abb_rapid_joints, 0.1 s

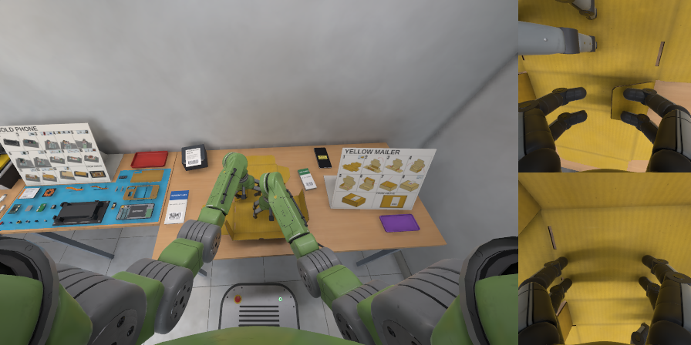R joints -22 1 23 66 144 111 73, 463 -45 17, 0 0 -100, -5 100 0, 107, tips 19 -61 147, 18 62 147, -18 62 147, -18 -61 147. L joints -13 16 20 52 41 -101 -44, 553 46 34, 4 -18 -98, -4 98 -18, 47, tips 19 31 131, 18 -31 131, -18 -32 130, -18 31 131. Torso joints 797. Base. Head 0 55. Camera 100 0 853, 57 0 -82, 0 -100 0
T_ROB_R: MoveAbsJ [-21.6,1.4,23.3,66.4,144.0,110.9,72.7], vmax, fine, tool0;
T_ROB_R: g_MoveTo 107.3;
T_ROB_R: Set_thumb [18.7,-61.1,147.4];
T_ROB_R: Set_index [18.4,62.2,146.7];
T_ROB_R: Set_middle [-18.4,61.9,146.7];
T_ROB_R: Set_ring [-18.4,-60.7,146.7];
T_ROB_L: MoveAbsJ [-13.0,15.8,20.3,52.1,40.8,-101.1,-43.8], vmax, fine, tool0;
T_ROB_L: g_MoveTo 46.6;
T_ROB_L: Set_thumb [18.7,31.1,131.2];
T_ROB_L: Set_index [18.4,-31.4,130.8];
T_ROB_L: Set_middle [-18.4,-32.2,130.5];
T_ROB_L: Set_ring [-18.4,31.0,131.1];
Set_torso [797.1];
Set_base [0.0,0.0,0.0];
Set_head [0.0,55.0];

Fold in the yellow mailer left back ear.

T_ROB_R: MoveAbsJ [-21.5,2.0,21.7,65.2,145.3,108.1,74.1], vmax, fine, tool0;
T_ROB_R: g_MoveTo 92.8;
T_ROB_R: Set_thumb [17.7,-62.1,147.4];
T_ROB_R: Set_index [18.4,56.5,148.5];
T_ROB_R: Set_middle [-18.4,60.4,147.2];
T_ROB_R: Set_ring [-18.4,-49.7,148.5];
T_ROB_L: MoveAbsJ [-14.1,18.6,16.8,48.8,38.4,-95.4,-45.8], vmax, fine, tool0;
T_ROB_L: g_MoveTo 48.3;
T_ROB_L: Set_thumb [18.7,33.1,132.2];
T_ROB_L: Set_index [18.4,-31.1,131.4];
T_ROB_L: Set_middle [-18.4,-32.1,130.4];
T_ROB_L: Set_ring [-18.4,31.3,131.7];
Set_torso [796.1];
Set_base [0.0,0.1,0.0];
